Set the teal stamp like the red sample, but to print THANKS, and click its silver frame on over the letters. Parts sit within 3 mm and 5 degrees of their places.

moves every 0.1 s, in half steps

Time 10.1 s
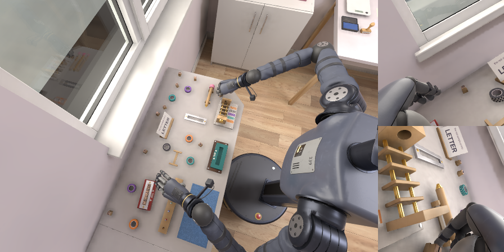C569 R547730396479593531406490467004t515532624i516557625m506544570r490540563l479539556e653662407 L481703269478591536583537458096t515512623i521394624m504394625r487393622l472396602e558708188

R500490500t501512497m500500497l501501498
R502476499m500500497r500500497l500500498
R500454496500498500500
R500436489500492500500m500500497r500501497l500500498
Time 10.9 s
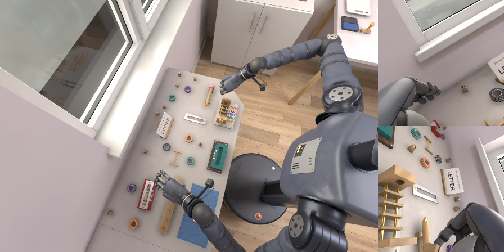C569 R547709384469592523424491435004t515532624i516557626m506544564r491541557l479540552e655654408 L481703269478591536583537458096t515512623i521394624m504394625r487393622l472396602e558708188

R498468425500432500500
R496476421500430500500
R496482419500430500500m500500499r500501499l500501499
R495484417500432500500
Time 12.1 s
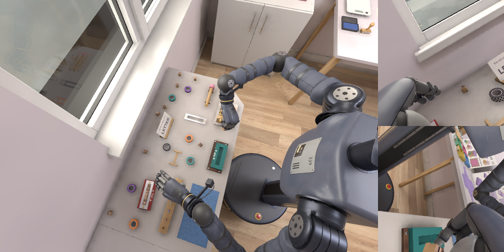C569 R544704329474592471561492421004t515532624i516557626m506545563r490542556l478542551e608670401 L481703270478591536583537458096t515512623i521394624m504394625r487393622l472396602e558708188

R493520423501432502500
R494528426500434500500
R494538435500440500500
R495550448501448502500
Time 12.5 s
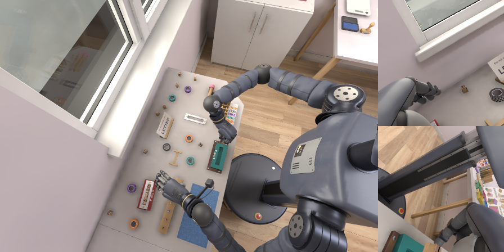C569 R543711314490592462590493458004t515532624i516557626m506545563r490542556l478542551e588674387 L481703269478591536583537458096t515512623i521394624m504394625r487393622l472396602e558708188

R497556467501466502500e461514456
R499556483500484500500e485514476
R500542496
R502526499
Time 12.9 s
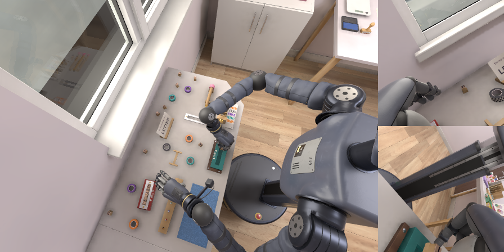C569 R543721311494592461595493469004t515532624i516557626m506545563r490542556l478542551e582677380 L481703270478591536583537458096t515512623i521394624m504394625r487393622l472396602e558708188

hold
R500504500
hold
hold
R498504501503500501500
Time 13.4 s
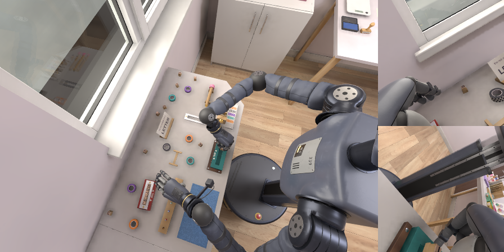C569 R543722311494592461595493468004t515532624i516557626m506545563r490542556l478542551e583678380 L481703270478591536583537458096t515512623i521394624m504394625r487393622l472396602e558708188

R496506500
R496506500
hold
R500500500t503512496r500501500
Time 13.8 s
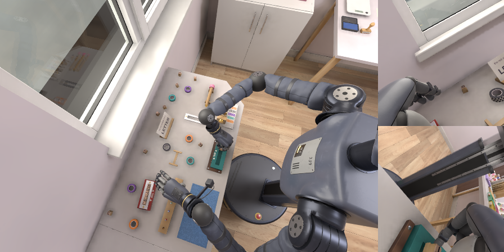C569 R542723311494592462595494468004t515532624i516557626m506545563r490542556l478542551e582678379 L481703269478591536583537458096t515512623i521394624m504394625r487393622l472396602e558708188

hold
hold
R500500500
R502502499
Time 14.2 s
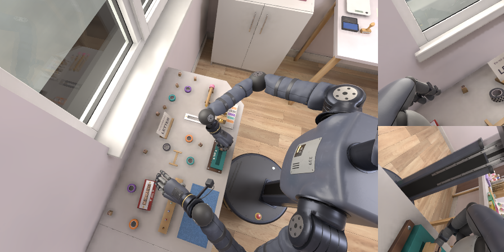C569 R542723311494592462595494468004t517532624i516557626m506545563r490543556l478542551e582678379 L481703269478591536583537458096t515512623i521394624m504394625r487393622l472396602e558708188

R502506499
R501508502
R501510502
R501510502
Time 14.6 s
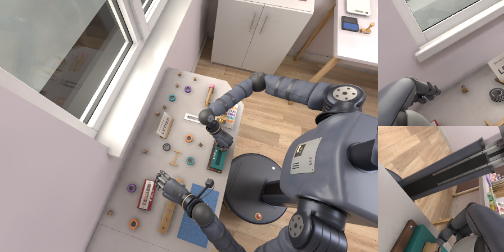C569 R542725311494592462595494468004t517532624i516557626m506545563r490543556l478542551e583679379 L481703269478591536583537458096t515512623i521394624m504394625r487393622l472396602e558708188

R501510502
R501508502
hold
R500502500t500512497
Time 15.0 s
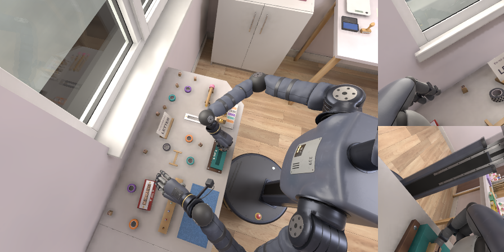C569 R542726311494592462595494468004t517532624i516557626m506545563r490543556l478542551e583679379 L481703269478591536583537458096t515512623i521394624m504394625r487393622l472396602e558708188

hold
hold
R500502500t501506498i501494498 L496496491
Rt501500500i500499500 L491490480
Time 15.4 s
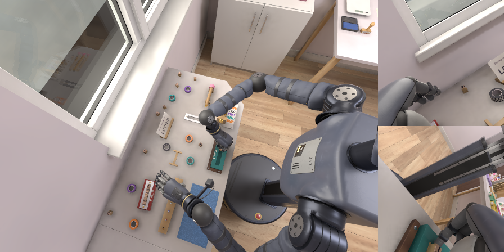C569 R542727311493592462595494468004t515532624i516557626m506545563r490543556l478542551e583680379 L481703269478591536583537458096t515512623i521394624m504394625r487393622l472396602e558707188

Rt501498500i500501500 L483486466
Rt501497500i500502500 L478484455
R500500500t501496500i500503499 L477484451
R500496500t501491500i499510499m500500502r500499502l500499501 L480486459
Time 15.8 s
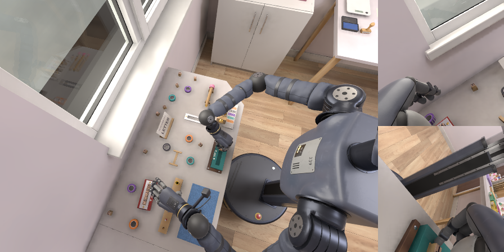C569 R542727311493592462595494468007t515530624i516560626m506545563r490543556l478542551e583680379 L477700260478591536583537458096t515512623i521394624m504394625r487393622l472396602e557703182

R499482503500502500500t500487500i499513499m500497504r500498504l501497503 L486490473
R498468505502504499500t500491500i499510500m500500505r500499503l501498505 L492492486
R497462514504518498500t499498500m500500506r500499506 L497496493
R495462524506534498500m500500506r500499505l500500502
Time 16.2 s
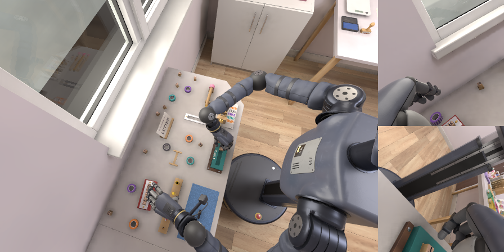C569 R542721313492593464593494463024t516519624i515572625m506544568r490541560l479539555e584677381 L475698256478591536583537458096t515512623i521394624m504394625r487393622l472396602e557701179

R492466536507550495500m500500506r500499505l500501503
R489472544508560494500t500502500m500500502r500500502e545480548
R486480549509566492500t500501500m500500502r500500502l500500503 Le501506508
R485484552507566491500
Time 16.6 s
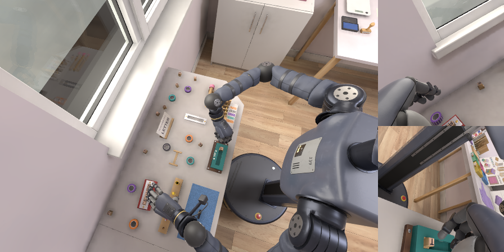C569 R539715322483596476569494428021t515522624i515572625m506544573r490540565l478540558e593674391 L475698256478591536583537458096t515512623i521394624m504394625r487393622l472396602e557701180

R484486555506566489500
R483488557506566489500m500500501
R483490557504566489500
R481492558502566488500
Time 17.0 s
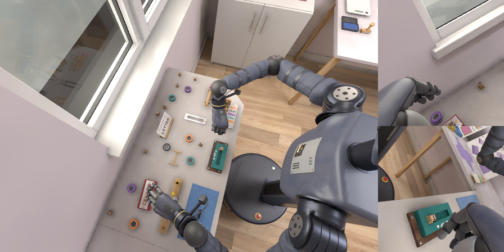C569 R536713335482598489526494404021t515522624i515572625m506543574r490540566l478539559e603671398 L475698256478591536583537458096t515512623i521394624m504394625r487393622l472396602e557701180

R481492558500566489500e546482526
R480494561500566489500e543478525
R481494563497566488500
R482496564497564488500
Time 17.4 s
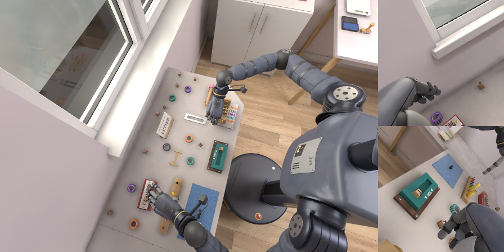C569 R532711348488599495476493403021t515522624i515572625m506543574r490540566l478539559e613668403 L475698256478591536583537458096t515512623i521394624m504394625r487393622l472396602e557701180

R480496565495564489500
R478496566493566490500
R478498566492566491500
R481498567492566492500
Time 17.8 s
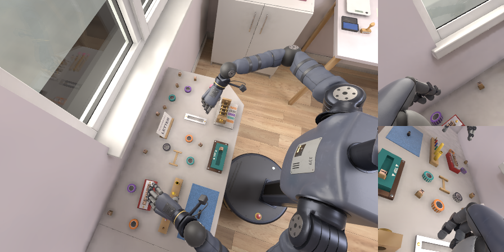C569 R527711362494600495433492426021t515522624i515572625m506543574r490540566l478539559e620666406 L475698256478591536583537458096t515512623i521394624m504394625r487393622l472396602e557701180

R481498567491566493500
R481498567489566494500e524482509
R481500567489566496500e520486507
R481500567489566496500e519492505
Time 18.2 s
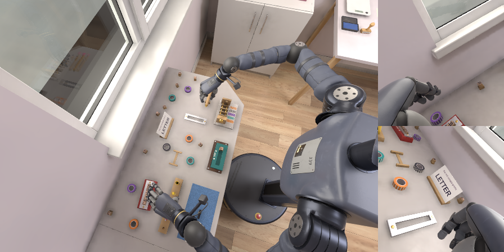C569 R523710377495599490406492467021t515522624i515572625m506543574r490540566l478539559e626663408 L475698256478591536583537458096t515512623i521394624m504394625r487393622l472396602e557701180

R483502566488566498500 L500500500
R483502566487566501500
R482502564487566501500
R484504564488568503500
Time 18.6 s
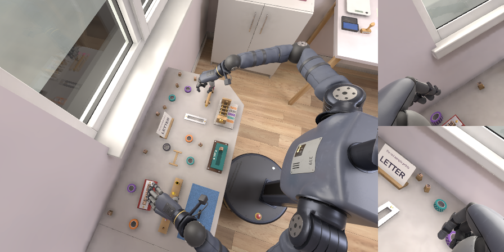C569 R519711391489598485402491516021t515522624i515572625m506543574r490540566l478539559e628663408 L475698256478591536583537458096t515512623i521394624m504394625r487393622l472396602e557701180

R483506562489568505500
R483506562490566507500
R484506559490566507500
R486508558491566508500
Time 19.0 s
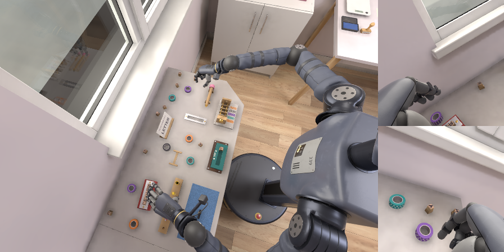C569 R516712404478596485421491561021t515522624i515572625m506543574r490540566l478539559e626667406 L475698256478591536583537458096t515512623i521394624m504394625r487393622l472396602e557701180

R485510556491566510500e476522489
R486512554491568510500e468520487
R485514552494568511500
R486516549497566512500
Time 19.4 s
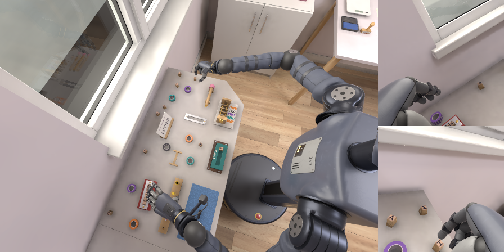C569 R512714416465593494461491591021t515522624i515572625m506543574r490540566l478539559e620672404 L475698256478591536583537458096t515512623i521394624m504394625r487393622l472396602e557701180

R488520542498560512500
R489524535499554509500
R492532527499542507500
R495538519500526504500
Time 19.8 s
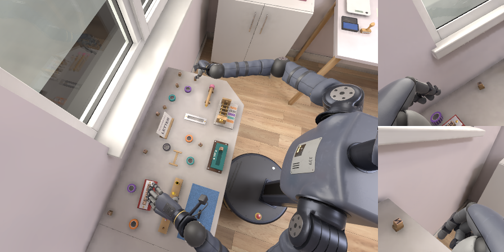C569 R510719425458591508499491600021t515522624i515572625m506543574r490540566l478539559e611678398 L475698256478591536583537458096t515512623i521394624m504394625r487393622l472396602e557701180

R498534510501512502500
R499524503
R500512500e497500499
R500502500500500500500e499494503
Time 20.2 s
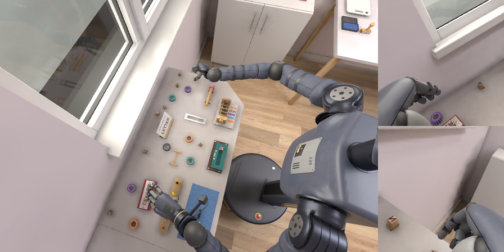C569 R509725426458590511505491599021t515522624i515572625m506543574r490540566l478539559e609680396 L475698256478591536583537458096t515512623i521394624m504394625r487393622l472396602e557701180

hold
hold
R500516500t500503500i500497500
R500528500500498500500t500504500i500496500
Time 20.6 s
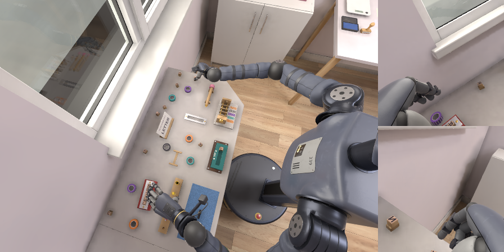C569 R509726427458590511505491599020t515522624i515572625m506543574r490540566l478539559e609680396 L475698256478591536583537458096t515512623i521394624m504394625r487393622l472396602e557701180

R502528499i500496500
R501518502t500504500i500496500
Ri500496500
R502504499t500503500i500496500
